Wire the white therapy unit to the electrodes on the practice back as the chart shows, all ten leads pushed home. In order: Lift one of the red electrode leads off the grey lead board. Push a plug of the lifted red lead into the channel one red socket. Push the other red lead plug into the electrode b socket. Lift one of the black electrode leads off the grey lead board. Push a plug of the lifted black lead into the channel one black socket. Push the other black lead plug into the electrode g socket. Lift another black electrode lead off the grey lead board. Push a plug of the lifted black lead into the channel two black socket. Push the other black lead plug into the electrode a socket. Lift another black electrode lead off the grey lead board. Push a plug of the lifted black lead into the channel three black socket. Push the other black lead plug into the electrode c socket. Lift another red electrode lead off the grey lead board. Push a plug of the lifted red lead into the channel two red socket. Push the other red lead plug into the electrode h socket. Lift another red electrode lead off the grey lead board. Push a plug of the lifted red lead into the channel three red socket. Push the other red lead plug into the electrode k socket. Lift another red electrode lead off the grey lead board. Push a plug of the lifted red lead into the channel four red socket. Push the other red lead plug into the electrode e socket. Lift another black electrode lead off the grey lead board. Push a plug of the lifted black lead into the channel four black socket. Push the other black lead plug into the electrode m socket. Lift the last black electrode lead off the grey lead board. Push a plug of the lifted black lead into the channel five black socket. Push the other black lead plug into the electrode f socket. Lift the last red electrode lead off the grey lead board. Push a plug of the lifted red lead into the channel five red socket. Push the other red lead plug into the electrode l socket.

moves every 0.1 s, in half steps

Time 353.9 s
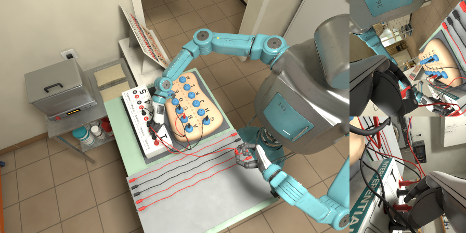C564 R464734349447578468524477406015t517525624i515568626m507543574e528686438 L551699308414542528468497405002t518466607i519444608m507455563e637718256

R504472505t498496501
R506458506t497496500
R509442507t496497500e504464518
R513426508e505456520
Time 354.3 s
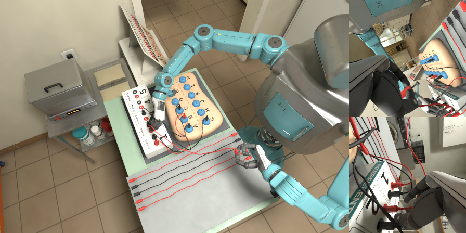C564 R465726350447578468524477406019t517522625i515568626m507543574e529681441 L551699308414542528468497405002t518466607i519444608m507455563e637717256

R520416504t497501500e507456521 L500502500
R529412498499500498500t496503500
R551424489502500495500t499504500
R568440476502500495500t501504500
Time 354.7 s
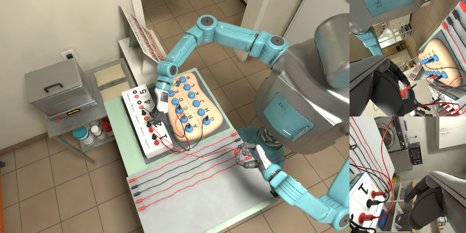C564 R472708350448579468524477406017t513524625i515568626m507543574e530672445 L551699308414542528468497405002t518466607i519444608m507455563e637717257

R581450464504500492500
R589456458504500492500
R595458457504502492500e500464494
R595460457503502490500e500462487
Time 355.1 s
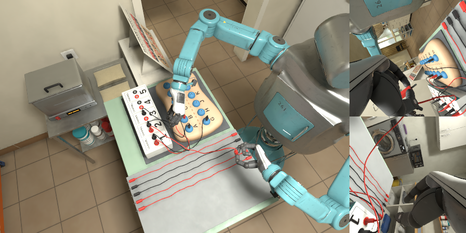C564 R491698342451582470522479405014t515526625i515568626m507543574e531665446 L551699308414542528468497405002t518466607i519444608m507455563e637717257

R593458457503500490500e497462480
R593460457503500490500e495466472
R593460457503500490500e495464466
R593458457503500490500e494462460
